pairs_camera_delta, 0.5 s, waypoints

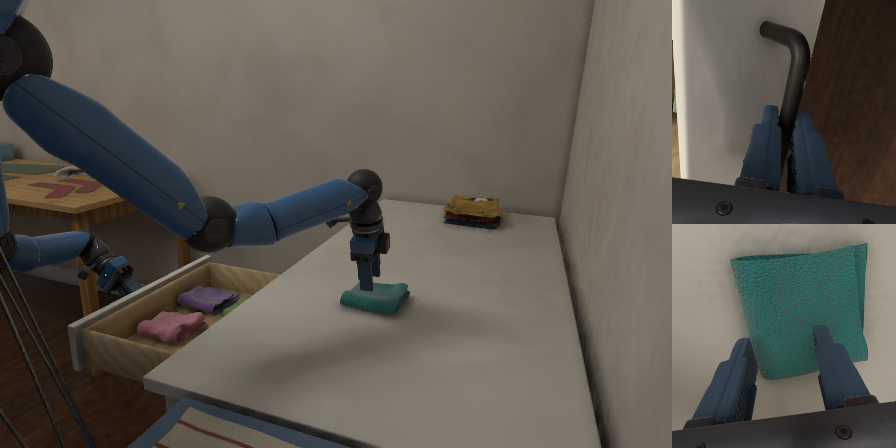R 77 121 1067, 9 87 48, 35 -48 81, 46. L -538 207 1300, 72 69 -9, -60 68 43, 12. Base. Camera 1287, 2 -96 -28

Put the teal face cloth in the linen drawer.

R: position x=-4 y=+47 z=+12 rotation rx=-1.5 ry=-0.7 rz=+2.4 | L: position x=-3 y=+3 z=+0 rotation rx=+0.3 ry=+0.0 rz=+0.4 grip=-12 | base forward=+0 left=+0 turn_left=+0.0
